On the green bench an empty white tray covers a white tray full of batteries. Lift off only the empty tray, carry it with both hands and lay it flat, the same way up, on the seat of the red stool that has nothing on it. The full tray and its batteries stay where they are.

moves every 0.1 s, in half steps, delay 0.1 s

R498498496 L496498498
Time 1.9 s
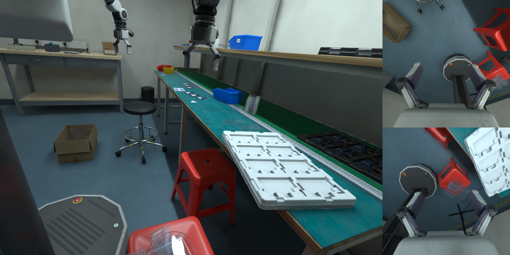C524 R506518410500600500589500455096e515439335 L385518557500600500589500455096e355420498

R498502496 L498502498
R496512496e500506504 L498514500e502522502
R496526496e500524504 L498530500e502538502
R498542496e500534506 L496544500e502550502
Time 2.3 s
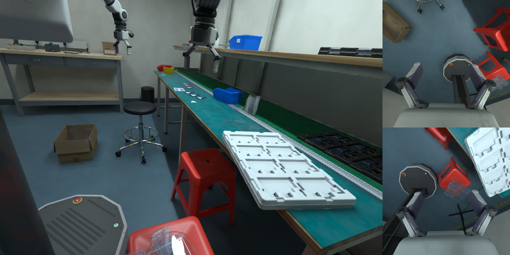C524 R506521409500600500589500455096e515442335 L385521557500600500589500455096e355423498

R498552498e501532510 L496552498e502556504
R498552496e501534510 L496552498e502556504
R496544498e500536506 L498546498e502552502
R496540496e500538504 L498542500e502550502
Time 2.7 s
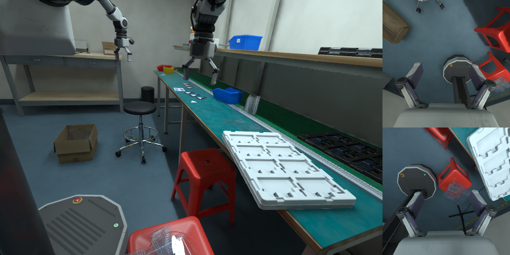C524 R506532410500600500589500455096e515451336 L385533557500600500589500455096e355433498

R496540496e500536504 L498540498e502550502
R498540496e500536504 L496540500e502550502
R498540498e500534506 L496542498e502550502
R498542498e500538504 L496544500e502552502
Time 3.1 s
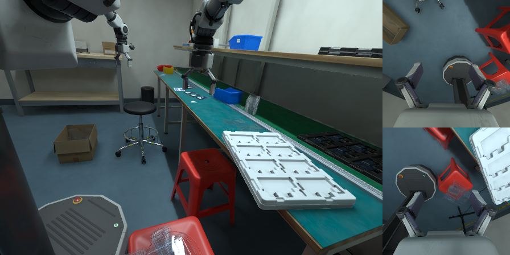C524 R506540410500600500589500455096e515460336 L385540557500600500589500455096e355442498

R498544496e500540504 L498546498e502554502
R498540496e500540502 L498540500e502550502
R498528496e498538500 L498528498e500542500
R496514496e498522500 L496514500
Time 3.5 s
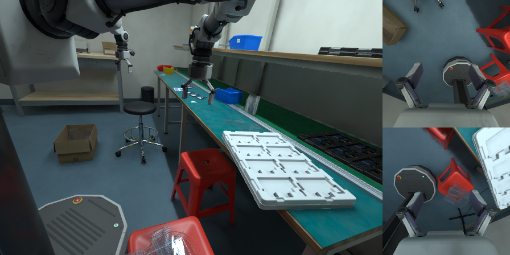C524 R506548410500600500589500455096e515469335 L385549557500600500589500455096e355450498

L496502498
hold
hold
hold
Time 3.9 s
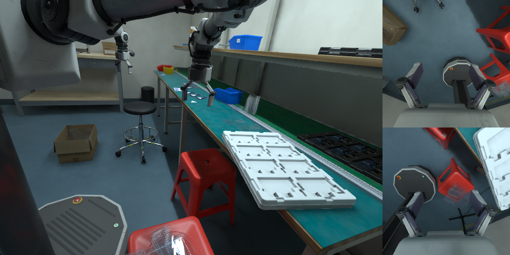C524 R506549409500600500589500455096e515471335 L385549557500600500589500455096e355451498

hold
R525500510507510493485 L507504493498500496489
R556500527515522483469 L515508485497498490477
R595500542524536476500 L528514478495496484500
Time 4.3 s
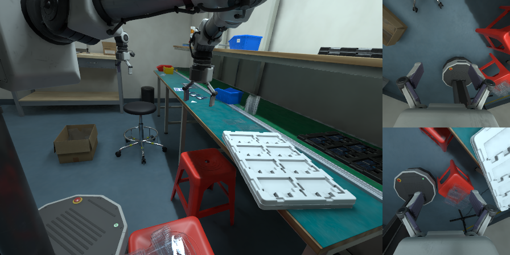C524 R511549412505600504586498449086e515470335 L387550556502600499590497456078e355451497

R620498552531544470464 L536518473494496479484
R636492553537546467500 L541522467492496475500
R638484552539542465500 L543522465490496473500
R639478548543538467500 L543522463490496473500
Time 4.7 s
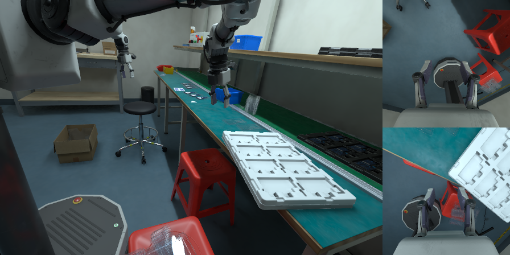C524 R540548424532592523564497423050e515467338 L396555549520598493589479459062e357452497

R641470546545534468500 L547522462490496471500
R641466542549528470500 L551526460489496469500
R639464538551522470500 L558528457487496467500
R640464532552514474500 L569534447485494461500
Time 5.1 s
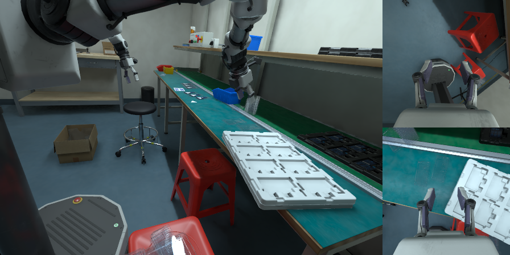C524 R566543432551576540550511414050e516465343 L406559542537592488585461464062e359455498

R641470522552504480500 L581538439484494453500
R625498496539490491500 L594546428480492446500
R605524471524480502500 L601548424479490442500
R570534452513480507500 L586542437482492448500
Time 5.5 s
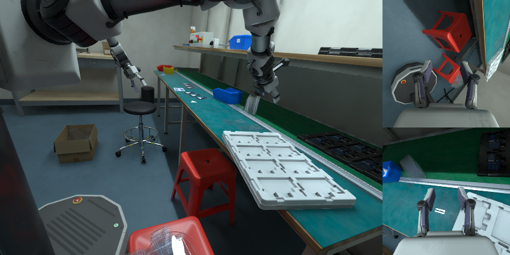C524 R591543433553560560555530422050e518468350 L425568529566573480568432475062e365465498

R545528444505482508500e507532507 L564532451487494459500
R527522442501486508500e506532499 L551524460491494465500
R521530438499488510500 L550524456489494467500
R513538419492490519500 L558524455487494465500
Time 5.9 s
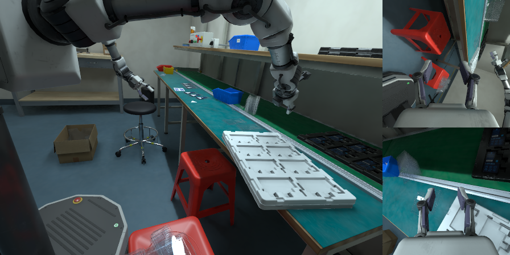C524 R600551421541562567561536430050e519474350 L438575519584550478548414485062e371478497

R501556388481494533500 L562530453487494463500
R491562365473500540500 L560528453489494463500
R484554360469506540500 L552522458491496467500
R478544354465512537500 L545520464490496471500
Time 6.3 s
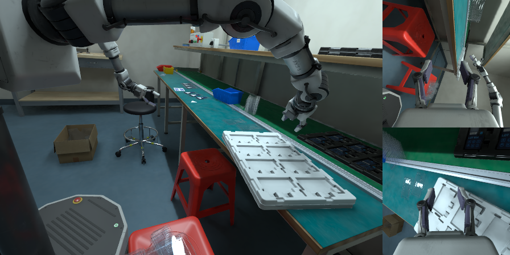C524 R599562398524579557553539424050e520481347 L449580511593531478530405492062e376493494

R476536356461516535500 L541518467490496473500
R472532353461518535500 L537516469492496475500
R470530355459520533500 L535516471492496477500
R466526353459524529500 L532516473492496479500
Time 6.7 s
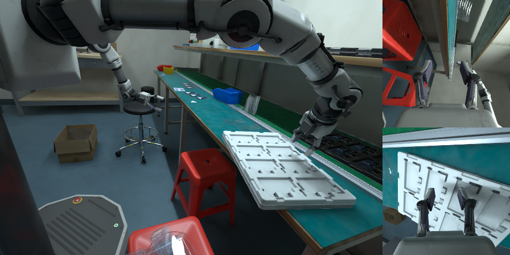C524 R595570369509594533535528411050e519485343 L458584505597514479514401498062e378507490

R466522357458526527500 L530514474494496481500
R465516369462526523500 L526512478495496484500
R469510391466522517500 L522510480495498486500
R473506417473518512500 L515508485495498488500
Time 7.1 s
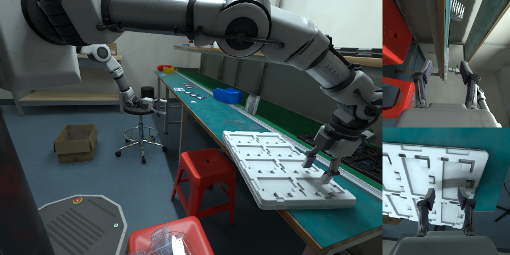C524 R590574342497600509515509402050e519489341 L464587500598502480502400503062e379518485

R479500442479512508500 L509504489497498492500
R485498469488506505500
R489496489 L500498498
hold
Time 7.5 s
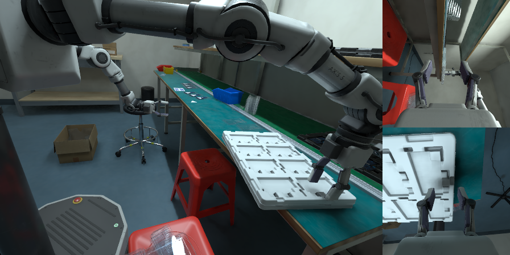C524 R588575334493600499509500400050e519491342 L465588499598498481499400504062e379522484

hold
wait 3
L496496500
hold
L496496498
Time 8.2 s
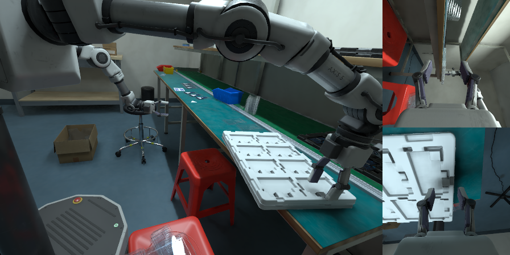C524 R588575334493600499509500400050e519491342 L465588499598498481499400504062e379521484

L496496498
hold
hold
hold
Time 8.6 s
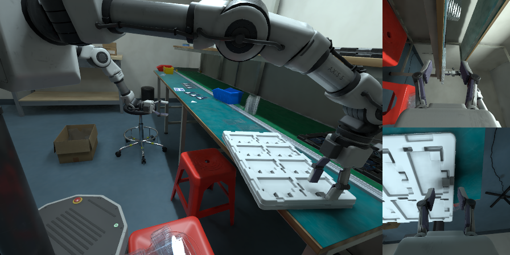C524 R588575335493600499509500400050e519491342 L465587499598498481499400504062e380521484

R492498499
R492504497
R490508497
R490508497
R492508497
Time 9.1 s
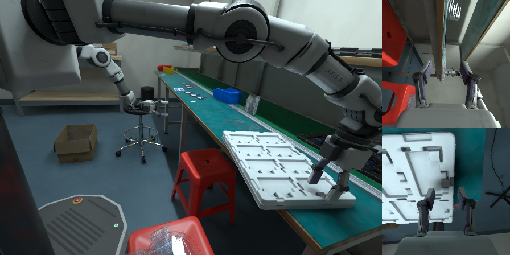C524 R588577334493600499510500400050e519492343 L465587499598498481499400504062e380521484

R492508499
R492508499
R492508499
R494506500
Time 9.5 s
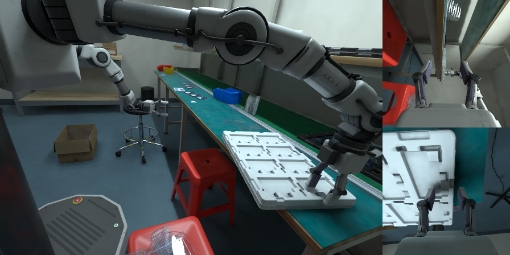C524 R588579334493600499509500400050e520494345 L465587499598498481499400504062e380521484

R494504501
R494502501
R492496499
hold
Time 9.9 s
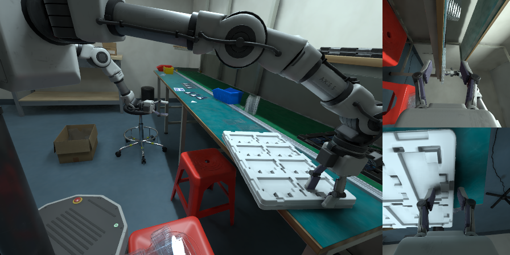C524 R588581334493600499509500400050e520495346 L465587499598498481499400504062e380521484

hold
hold
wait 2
R494494501500500500492
R494492501500500500473
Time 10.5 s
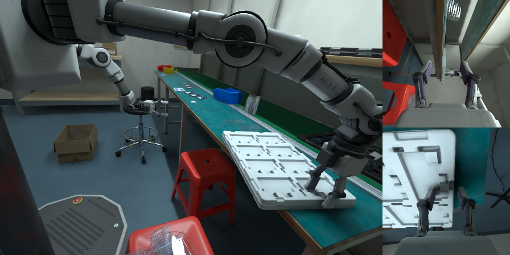C524 R588581334493600499509500400050e520495346 L465587499598498481499400504062e380521484

hold
R492494499
hold
hold
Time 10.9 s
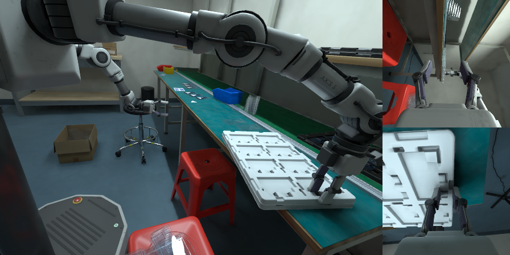C524 R588580334493600499510500400026e520495346 L465587499598498481499400504062e380521484

R492496499500500500496
hold
hold
hold
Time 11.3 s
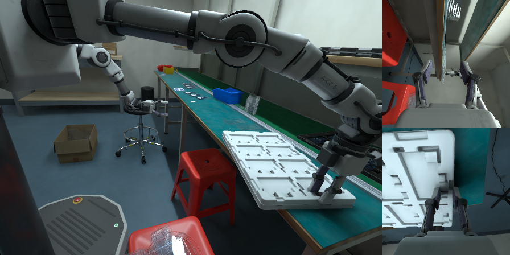C524 R588580334493600499510500400026e520495346 L465587499598498481499400504062e380521484

hold
R485496515 L500498498
R477496534500498500500 L502498496
R467496557500496500505 L504498494
R462496571500492500500 L508498495
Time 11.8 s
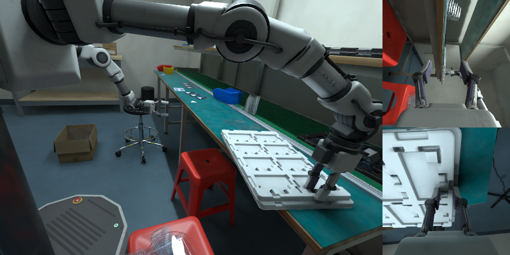C524 R585580340493600499511499401027e519489341 L466587499598498481499400504062e380521483

R457496581500492500500 L510498495
R453496586502492500500 L510498495
R450496590502490500500 L511498493500502500500
R448496592502490500500 L511496493
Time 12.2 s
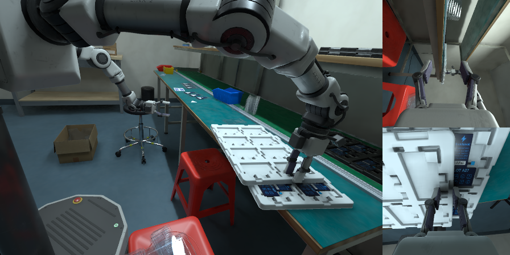C524 R577580360494600497518498402027e516489333 L469587498598498480499400504062e381523482

R446496592502492502500 L510498495
R446496590502492502500 L510498495
R447496588502490502500 L510498495
R449496586502490502500 L511498493
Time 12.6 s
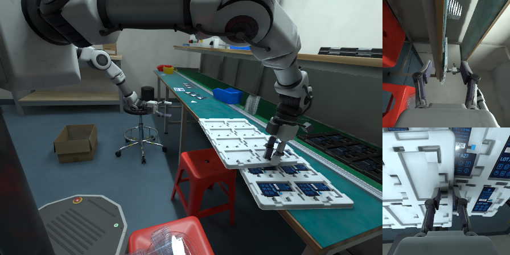C524 R569580377494600497523498403026e518481340 L471587497598498480499400504062e381524481

R449496586502492502500 L511498493
R446496590502492502500 L511498493500502500500
R448496590500492502500 L511496493
R448496590500490502500 L511496493
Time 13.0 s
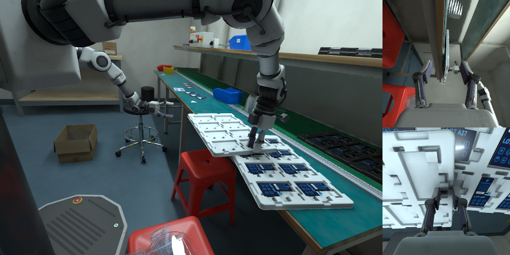C524 R559580395494600496528498404026e520472357 L474587496598498479499400504062e382526479

R449496588500490500500 L511496493
R449496588500492500500 L511498493
R451496584500492500500 L509498493
R456498573498494500500 L506498495
